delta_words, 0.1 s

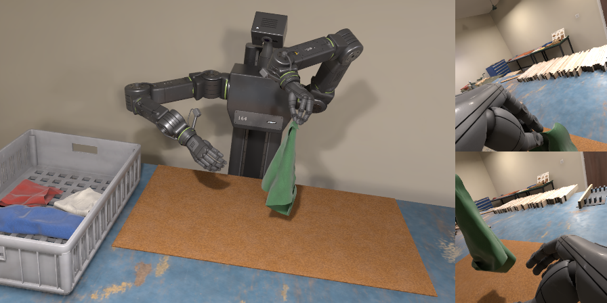R 45 634 1330, 85 50 13, 14 0 -99, 45, tips 13 11 105, 18 69 105, 4 68 106, -11 69 103, -23 70 92. L 250 451 1252, -1 91 -42, -68 31 67, 0, tips 11 -33 104, 17 -43 106, 3 -43 106, -11 -38 103, -23 -40 92. Base. Camera 807, 4 41 91, 99 -10 0

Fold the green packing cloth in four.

R right 1 down 1 tipaway 0 open 1t500500500i500500500m500500500r500500500l500500500 L down 1 tipaway 0t504478490i499513494m501508496r500499500l500500500 B500500500
